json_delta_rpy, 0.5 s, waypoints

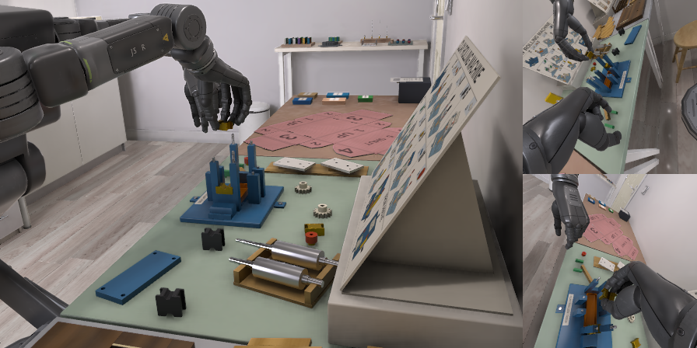R 499 75 173, -6 10 -99, 37 92 7, 14, tips 15 32 124, 21 60 126, 4 62 125, -11 67 121, -28 56 109. L 378 250 118, 1 0 -100, -65 76 -1, 27, tips 15 -18 124, 15 -76 125, 7 -44 74, -10 -40 66, -21 -39 59. Base. Camera 844 -795 402, -28 90 -34, 96 28 -5

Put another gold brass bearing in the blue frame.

{"right": {"position": {"x": 14.9, "y": 53.4, "z": -9.3}, "rotation": {"roll": 0.1, "pitch": -0.4, "yaw": 19.3}, "grip": 0.00, "thumb": {"thumb_x": 1.8, "thumb_y": 20.9, "thumb_z": -7.6}, "index": {"index_x": -0.8, "index_y": -11.5, "index_z": -3.9}, "middle": {"middle_x": 0.4, "middle_y": -8.3, "middle_z": -3.3}, "ring": {"ring_x": 0.0, "ring_y": 0.1, "ring_z": 0.0}, "little": {"little_x": 0.1, "little_y": 0.0, "little_z": 0.0}}, "left": {"thumb": {"thumb_x": -0.2, "thumb_y": 0.0, "thumb_z": 0.0}, "index": {"index_x": 0.1, "index_y": -0.4, "index_z": -0.1}, "middle": {"middle_x": 0.0, "middle_y": -0.1, "middle_z": -0.1}, "ring": {"ring_x": -0.1, "ring_y": -0.2, "ring_z": 0.1}, "little": {"little_x": 0.7, "little_y": -0.3, "little_z": -0.8}}, "base": {"forward": -0.1, "left": 0.0, "turn_left": 0.0}}
